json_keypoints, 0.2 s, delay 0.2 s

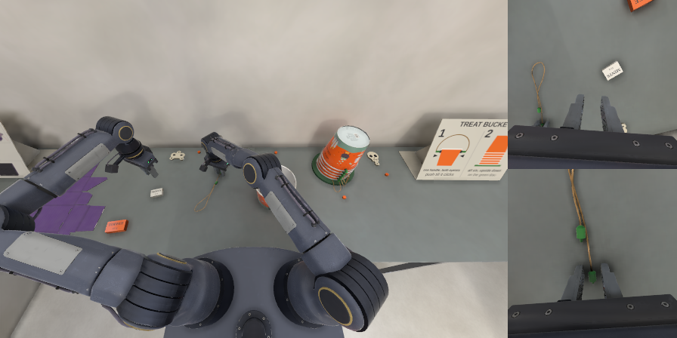R 566 173 12, 0 0 -100, 41 91 -1, 25. L 443 403 192, 0 0 -100, 39 92 0, 25. Base. Head 0 54. Camera 46 3 776, 58 0 -81, 0 -100 0
{"right": {"points": [566.6, 173.2, 132.3, 557.2, 152.3, 12.4, 575.4, 193.2, 12.2]}, "left": {"points": [442.7, 403.0, 312.3, 451.7, 423.6, 192.3, 434.4, 382.5, 192.3]}, "base": [0.0, 0.0, 0.000], "head": [-0.002, 0.950]}

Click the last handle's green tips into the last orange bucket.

{"right": {"points": [567.1, 173.2, 132.1, 562.2, 162.6, 12.2, 571.2, 182.8, 12.0]}, "left": {"points": [442.7, 402.9, 312.2, 451.7, 423.6, 192.3, 434.4, 382.5, 192.2]}, "head": [-0.001, 0.950]}
